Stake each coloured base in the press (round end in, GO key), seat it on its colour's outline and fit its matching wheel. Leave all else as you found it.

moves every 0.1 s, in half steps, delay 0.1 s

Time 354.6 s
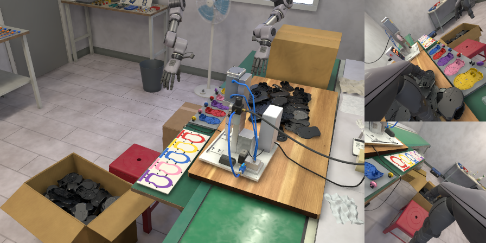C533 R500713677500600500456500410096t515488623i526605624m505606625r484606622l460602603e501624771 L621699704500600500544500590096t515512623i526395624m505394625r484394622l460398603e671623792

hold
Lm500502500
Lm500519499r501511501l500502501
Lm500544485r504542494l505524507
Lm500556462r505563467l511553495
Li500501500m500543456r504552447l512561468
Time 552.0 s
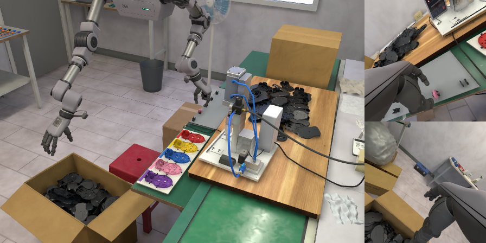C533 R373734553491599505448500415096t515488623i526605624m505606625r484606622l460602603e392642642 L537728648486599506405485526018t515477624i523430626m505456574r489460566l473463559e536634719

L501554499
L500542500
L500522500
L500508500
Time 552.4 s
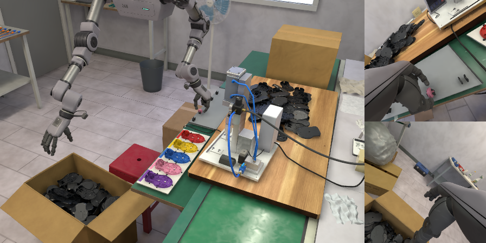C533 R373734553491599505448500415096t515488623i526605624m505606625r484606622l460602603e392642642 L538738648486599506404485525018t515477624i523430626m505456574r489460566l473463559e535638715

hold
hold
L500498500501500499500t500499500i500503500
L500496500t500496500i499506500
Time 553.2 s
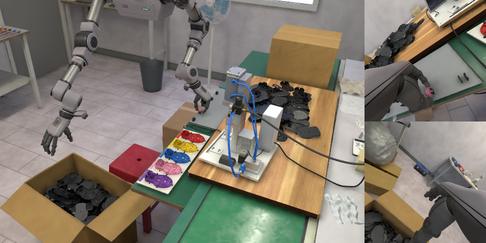C533 R373734553491599505448500415096t515488623i526605624m505606625r484606622l460602603e392642642 L538738648487599507404486525011t515473624i522436626m505456574r489460566l473463559e534638715

Lt500497499i499505499m500500499r500500499
Lt501492498i499509497m500500497r500500497l500500498
L500496500t501489497i499512496
L499490499m500500497r500500497l500500497
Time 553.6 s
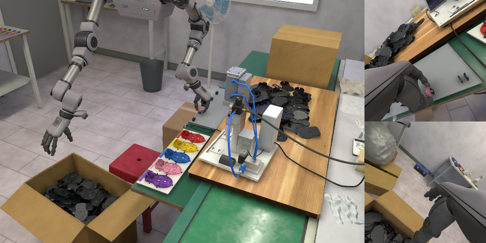C533 R373734553491599505448500415096t515488623i526605624m505606625r484606622l460602603e392642642 L538738648487599507404486525010t515472624i522438626m505456572r489460564l473463558e534638715

L499472499t501489497i499512496m500500497r500500497
L495454493m500500497l500500498
L489450474t502490498m500500497r500500497l500500498
L479460449m500500497r500500497l500500498
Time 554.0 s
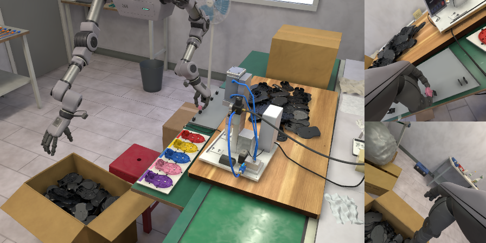C533 R373734553491599505448500415096t515488623i526605624m505606625r484606622l460602603e392642642 L536730646487599507404486525009t514472624i522438625m505456568r489460561l473463555e535636717

L469476424500498500500
L462490407t503489497m500500497r500499497l500499498
L459496399
L459498399m500500497l500499498
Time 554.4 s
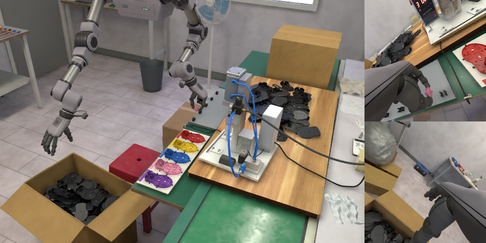C533 R373734553491599505448500415096t515488623i526605624m505606625r484606622l460602603e392642642 L529726627487599507404486524010t514472624i522438625m505456565r488459557l473462553e531649705

L461498400m500499498r500499499
L459498399501498499500
L459498399m500499499r500498499l500499499
L458498400
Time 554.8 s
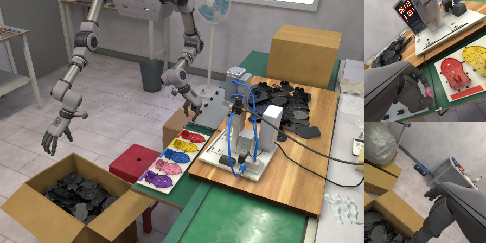C533 R373734553491599505448500415096t515488623i526605624m505606625r484606622l460602603e392642642 L520726606487599507404486523010t514472624i522438625m505455563r488458556l473461552e524662686

L459498402
L459498399500498500500
L458498397
L459496402
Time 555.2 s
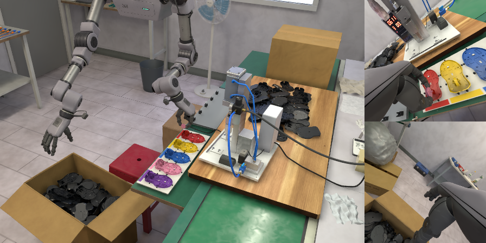C533 R373734553491599505448499415096t515488623i526605624m505606625r484606622l460602603e392642642 L511726584487599508404486522010t514472624i522438625m505455563r488457556l472461551e515669665

L459496399
L459498399
L459498402500498500500
L461498403
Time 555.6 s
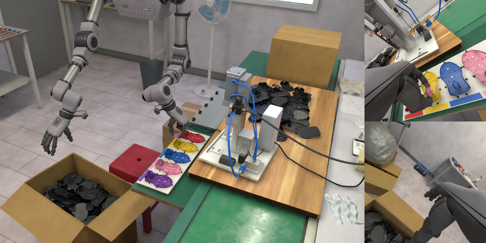C533 R373734553491599505448499415096t515488623i526605624m505606625r484606622l460602603e392642642 L503725563487599508403486522010t514472624i522438625m505455563r488457556l472461551e506669644

L459496399
L459496399
L459498402
L464500411500498500500
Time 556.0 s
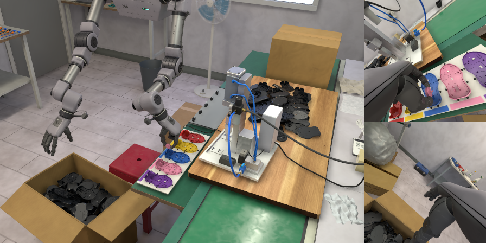C533 R373734553491599505448500415096t515488623i526605624m505606625r484606622l460602603e392642642 L494725541487599508403486521010t514472624i522438625m505455563r488457556l472461551e495663622

L474504436
L484508464
L495512488
L499512499
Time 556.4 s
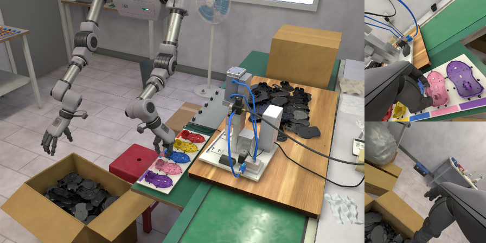C533 R373734553491599505448500415096t515488623i526605624m505606625r484606622l460602603e392642642 L490726532487599508403486520010t514472624i522438625m505455563r488457556l472461551e490656611

L500510500
hold
hold
L501500501
hold
